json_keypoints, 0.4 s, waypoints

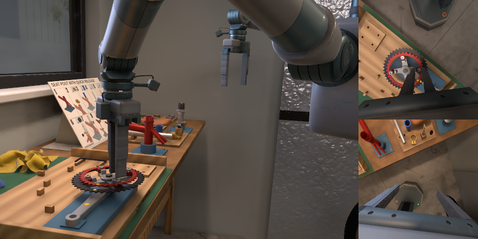R 510 -113 1087, 0 0 -100, 0 -100 0, 128. L 383 550 910, 0 0 -100, -98 20 0, 22. Camera -173 958 1158, 66 -73 -18, -73 -68 4
{"right": {"points": [509.9, -112.9, 1207.4, 509.7, -39.2, 1087.2, 509.6, -187.2, 1087.5]}, "left": {"points": [382.9, 550.1, 1030.0, 362.2, 554.0, 909.9, 403.9, 545.7, 910.0]}}

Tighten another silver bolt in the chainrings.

{"right": {"points": [510.0, -112.6, 1207.4, 509.8, -38.7, 1087.3, 509.6, -186.7, 1087.5]}, "left": {"points": [393.9, 532.2, 1030.7, 379.2, 516.8, 910.7, 408.7, 547.3, 910.7]}}
